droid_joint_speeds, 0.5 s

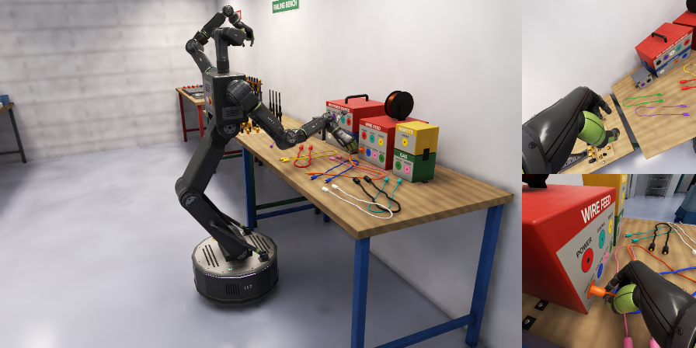R joints 37 11 -26 73 -22 -87 120, 636 -278 861, 57 0 -82, -1 -100 0, 0, tips 12 41 123, 15 59 127, 7 43 70, -10 41 62, -21 40 56. L joints 27 130 18 89 129 -94 11, 280 407 1404, 0 0 -100, -100 0 0, 19, tips 15 -23 124, 15 -70 126, 6 -44 74, -10 -40 66, -21 -39 60. Torso joints 448. Base. Camera -451 -1950 1457, 29 89 -34, 94 -33 -5

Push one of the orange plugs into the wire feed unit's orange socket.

[-0.06, 0.03, 0.01, 0.11, 0.00, -0.03, -0.02, 1.00, -0.001, -0.033, 0.006, -0.004, 0.036, 0.007, 0.000, 0.000, 0.000, 0.000, 0.000, 0.005, -0.001, 0.000, 0.004, 0.01, 0.00, 0.00, 0.00, 0.00, 0.00, 0.00, 0.80, 0.000, 0.000, 0.000, 0.000, 0.000, 0.000, 0.000, 0.000, 0.000, 0.000, 0.000, 0.000, 0.000, 0.000, 0.000, 0.000, 0.001, 0.000, 0.002]
